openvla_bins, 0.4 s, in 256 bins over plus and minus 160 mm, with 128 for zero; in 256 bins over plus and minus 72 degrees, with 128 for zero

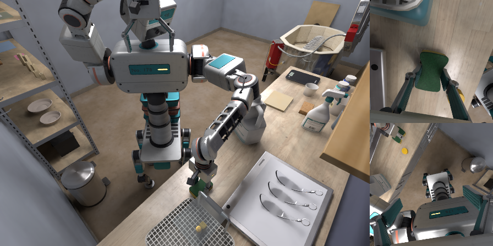R -129 -273 732, 1 71 70, -100 3 -2, 144. L 70 277 849, 1 72 69, -70 -49 52, 47. Camera 824, -1 -71 -70

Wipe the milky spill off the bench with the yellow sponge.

128 128 128 128 128 128 255 104 109 117 128 125 125 81
